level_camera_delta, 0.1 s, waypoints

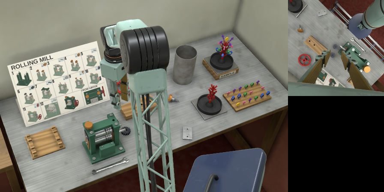R -38 1400 1237, 9 99 -7, -49 -2 -87, 50. Base. Camera 1611, 3 74 67, 100 -4 0

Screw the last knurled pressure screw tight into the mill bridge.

R561530554500495496500 B500500500
